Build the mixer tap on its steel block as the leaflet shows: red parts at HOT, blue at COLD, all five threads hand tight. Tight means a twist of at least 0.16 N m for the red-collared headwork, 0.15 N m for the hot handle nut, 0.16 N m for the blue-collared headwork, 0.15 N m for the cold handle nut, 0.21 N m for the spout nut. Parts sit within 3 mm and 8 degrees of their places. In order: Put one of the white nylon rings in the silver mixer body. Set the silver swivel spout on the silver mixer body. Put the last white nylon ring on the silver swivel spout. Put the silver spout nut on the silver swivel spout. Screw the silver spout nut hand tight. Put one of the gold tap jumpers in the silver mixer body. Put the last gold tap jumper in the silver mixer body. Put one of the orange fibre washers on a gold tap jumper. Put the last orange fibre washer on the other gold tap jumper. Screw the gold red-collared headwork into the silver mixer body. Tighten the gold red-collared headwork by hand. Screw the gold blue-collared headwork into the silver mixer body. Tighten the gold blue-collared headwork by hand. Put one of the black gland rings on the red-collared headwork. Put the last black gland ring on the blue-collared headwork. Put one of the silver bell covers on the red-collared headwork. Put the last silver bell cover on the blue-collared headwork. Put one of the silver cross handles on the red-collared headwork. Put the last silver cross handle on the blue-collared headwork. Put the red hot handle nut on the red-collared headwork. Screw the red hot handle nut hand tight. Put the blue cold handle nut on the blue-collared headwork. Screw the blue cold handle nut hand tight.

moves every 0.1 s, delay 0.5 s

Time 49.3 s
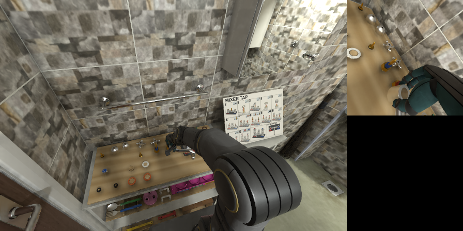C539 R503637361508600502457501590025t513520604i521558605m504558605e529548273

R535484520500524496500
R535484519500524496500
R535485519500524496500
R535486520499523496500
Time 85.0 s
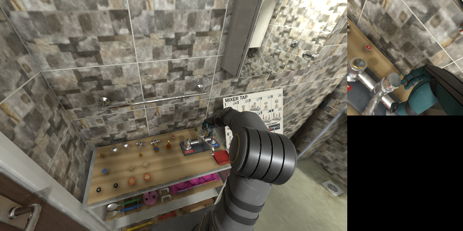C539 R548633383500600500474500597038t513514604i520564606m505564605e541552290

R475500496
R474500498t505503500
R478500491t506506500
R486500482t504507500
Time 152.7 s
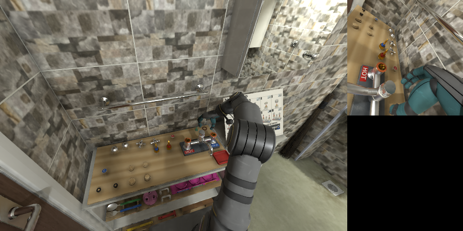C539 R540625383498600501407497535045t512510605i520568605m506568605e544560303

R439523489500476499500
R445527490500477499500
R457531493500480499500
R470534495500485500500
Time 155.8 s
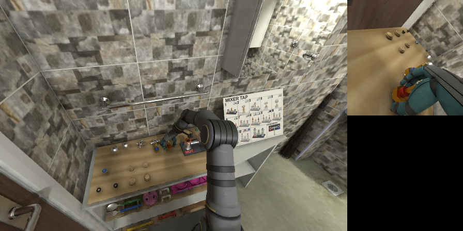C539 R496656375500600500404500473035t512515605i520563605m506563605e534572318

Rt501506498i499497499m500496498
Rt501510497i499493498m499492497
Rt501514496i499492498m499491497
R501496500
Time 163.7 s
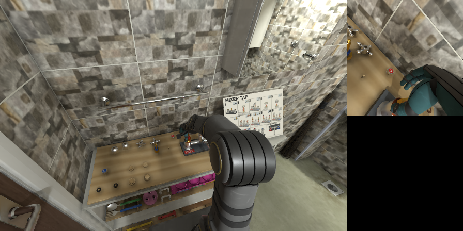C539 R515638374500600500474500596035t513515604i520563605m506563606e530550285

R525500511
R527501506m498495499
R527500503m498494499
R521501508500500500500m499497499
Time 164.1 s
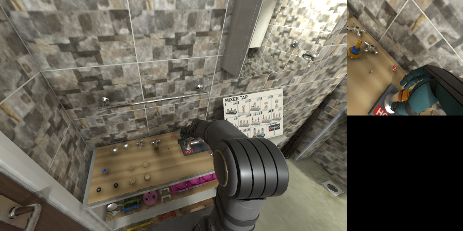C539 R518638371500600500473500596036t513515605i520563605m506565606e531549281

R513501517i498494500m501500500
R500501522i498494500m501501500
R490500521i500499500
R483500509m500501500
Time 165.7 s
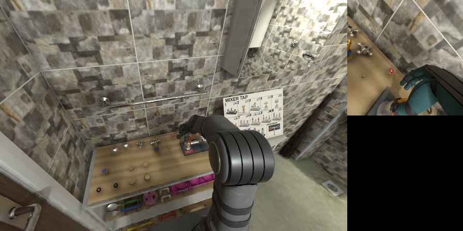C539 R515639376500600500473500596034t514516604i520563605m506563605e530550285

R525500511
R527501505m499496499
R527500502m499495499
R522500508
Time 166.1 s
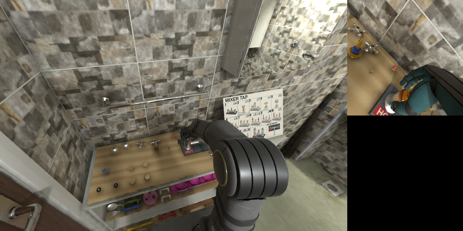C539 R519638372500600500473500596036t513516604i520563605m506566606e531549281

R513501517i498493499m500499500
R500501523i498494499m500501500
R489500522i499498500e493505518
R483500510i500501500
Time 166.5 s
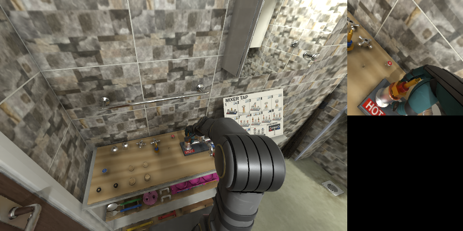C539 R526638373500600501473499596037t513516604i521569606m506563605e532550283

R481500497
R481500491i501501500
R479499491
R476500496
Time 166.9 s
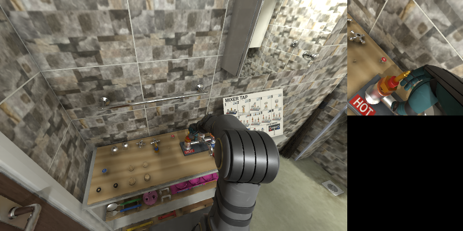C539 R527639380500600500473500596034t513516604i519562605m505563605e532551288

R476500500t505503501
R482500502t505506500
Rt504507500
Rt502505500
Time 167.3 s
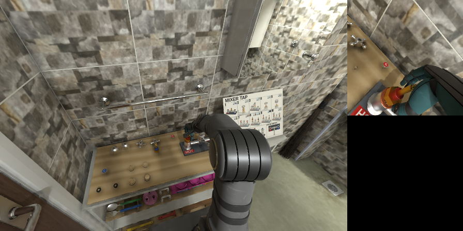C539 R522639378500600500473500596038t509513604i520563605m505563605e530551287

Rt499501500
Rt498499500
hold
R499500495
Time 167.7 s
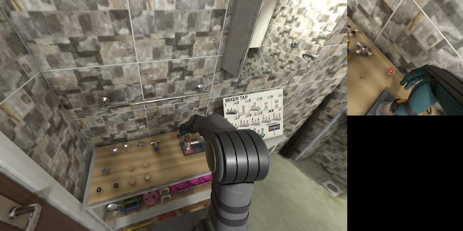C539 R515639378500600500473500596035t514515604i520563605m505563605e528551287

R497500486
R499500478
R506499476
R514499484
R518500498
R520500508
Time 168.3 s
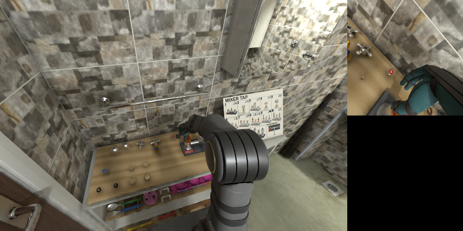C539 R515639377500600500473500596034t513516604i520563605m505563605e528550286

R523501512
R526500509m499496500
R528500503
R525500505i499497500m499495500
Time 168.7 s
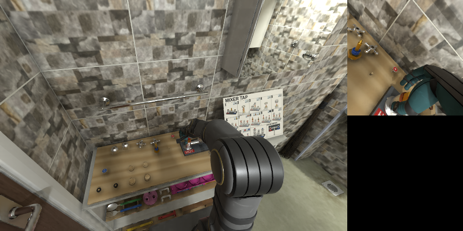C539 R517639371500600501473499596035t513516604i520563605m506565605e530549281

R518501513i498494500m500499500
R506501520i498493500
R494500524i499497500m500501500
R486500516i501500500
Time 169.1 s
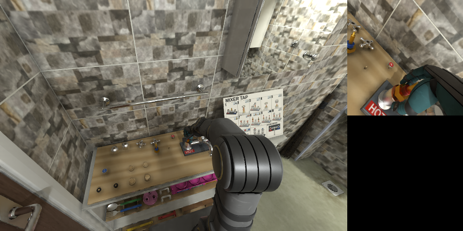C539 R524639373500600500473500596037t513516604i521567605m506565605e531550283

R482500503i501501500
R481500493
R480500490
R478500493
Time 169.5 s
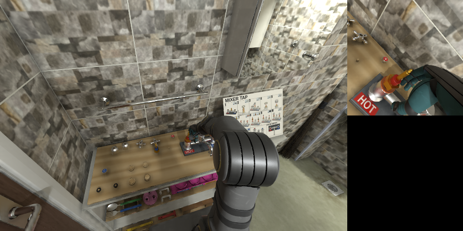C539 R529639378500600500473500596034t513516604i519562605m505562605e531551288

R475500498t504502500
R477500496t506505500
R483500488
R493500480t504506500
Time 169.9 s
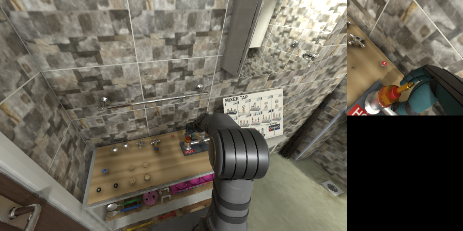C539 R523639379500600500473500596035t510515604i520563605m505563605e530551287

R504499477t500501500
R513499484
R518500498t498499500
R520500508
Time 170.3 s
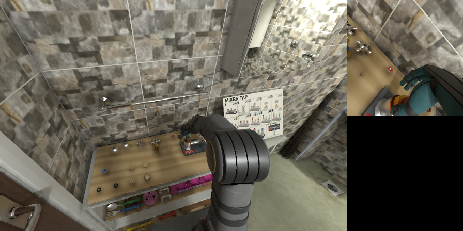C539 R516639377500600500473500596036t513514604i520563605m505563605e528551286

R523501511
R527500508
R528500503m499495499
R525500505
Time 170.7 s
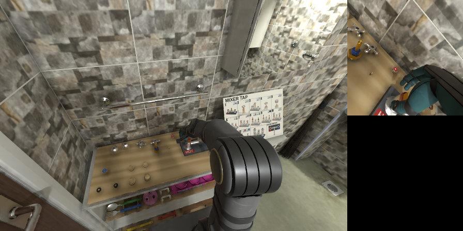C539 R517639371500600501473499596034t514516604i520563605m505563605e530549281

R518501513i498494499
R506501520i498493499m500501500
R494500524m500501500
R486500516i500500501
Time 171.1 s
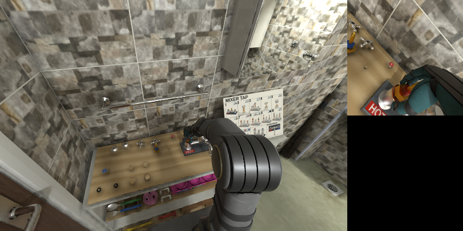C539 R524639373500600500473500596037t513516604i521567606m505565606e531550283

R482500503i500501500
R481500493
R480499491
R478499494
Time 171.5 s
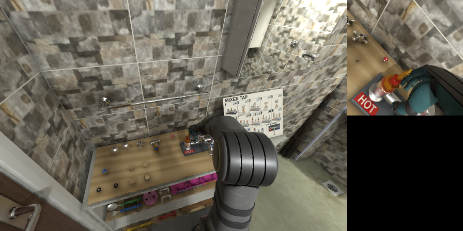C539 R529639378500600500473500596034t513516604i520562605m505563605e531551288

R475500498t504502500
R477500496t506505500
R483500488t505507500
R493500480t503507499
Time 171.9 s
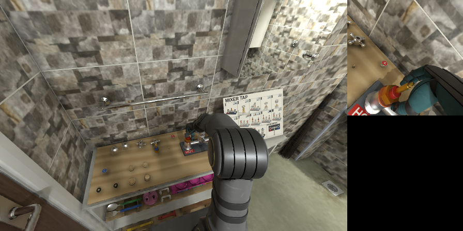C539 R523639379500600500473500596035t510515604i520562605m505563605e529551287

R504500476t500502500
R513500484t499499500
R518500497
R521500508
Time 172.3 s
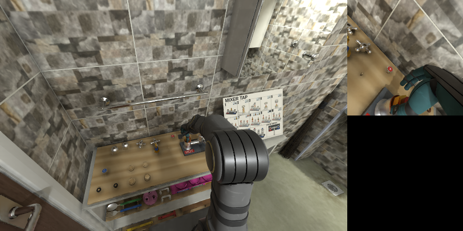C539 R516639377500600500473500596037t513513605i520563605m505563605e528551286

R523500511
R522500509
R515500505m499495499
Ri500497500m500495499
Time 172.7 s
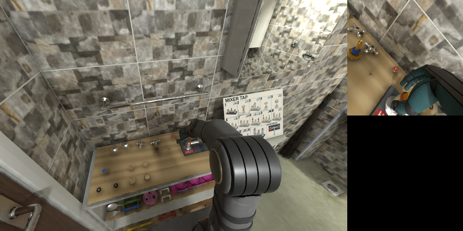C539 R517639371500600501473499596034t514516604i520563605m505564605e530549281

Rm500498500
Ri499495500m500500501
Ri499494500m500501500
Ri499493500m500501500
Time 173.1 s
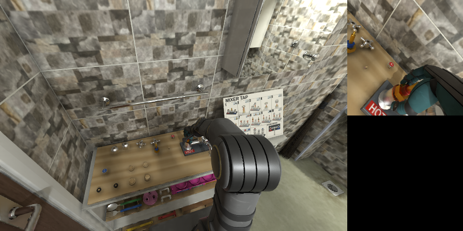C539 R523639373500600500473500596037t513516604i520566605m505565605e530550283

hold
Ri498492499
R508501499
R516501498i498492499
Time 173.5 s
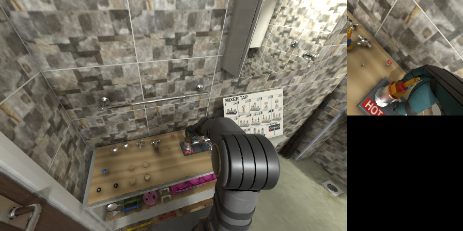C539 R524639374500600501473499596036t513515604i521567606m505562606e530550283

R518501505i499491499
R513501514
R502501521i500493498
R491500523i500500499
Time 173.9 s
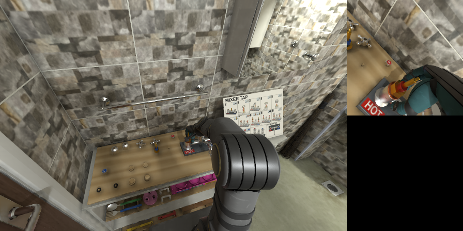C539 R525639374500600501473499596036t513515604i520566606m505563605e530550283

R484500512i501505501
R481499500i501506501
R481499492
R479499491
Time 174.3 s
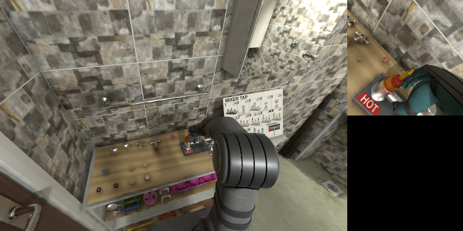C539 R529639376500600500473500596032t513515604i519558605m505563605e530551287

R477500494
R475500498t505504500
R479500494t506507500
R485500485t504508500
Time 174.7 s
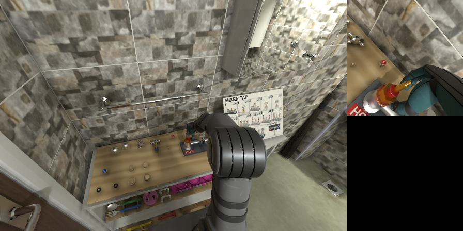C539 R524639379500600500473500596035t510514604i520562605m505563605e529551288

R497500478t502505500
R507500477t499500500
R515500488
R519500502
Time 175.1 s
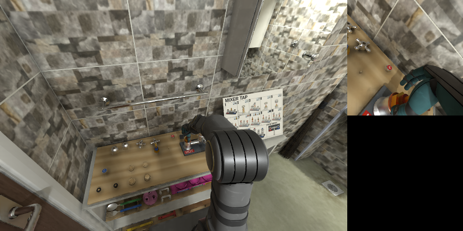C539 R516639377500600500473500596037t513513605i520563605m505563605e527551287

R521500510t499499500
R524500511
R526500506m499496499
R527500502m499495499
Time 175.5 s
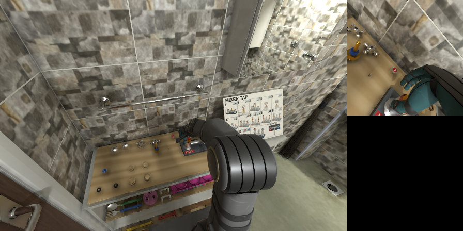C539 R516639371500600501473499596033t514517605i520563605m505563605e529549281

R523501507
R516501516i498493500m500499500
R503501522i498493500m500501500
R491500523i499498500
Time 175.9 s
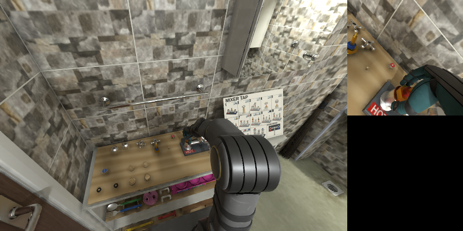C539 R522639373500600500473500596037t513516605i521565605m506566606e530550283

R484500512
R481499500i501502500
R480499492
R480499491
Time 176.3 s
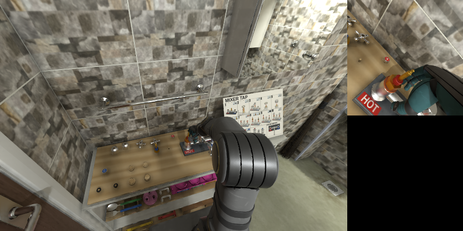C539 R529640377500600500473500596034t513516605i520562605m505562605e530551287

R477500495
R475500498t505503500
R479500493t506506500
R485500485t505508500
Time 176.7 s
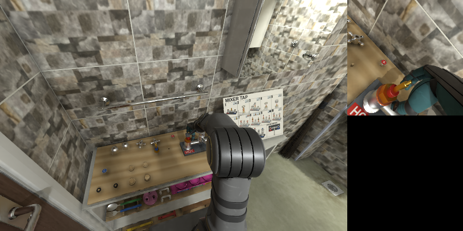C539 R524640379500600500473500596035t512515605i520563605m505563605e529551288

R497500478t502505500
R507500477t499501500
R515500488t498499500
R519500502
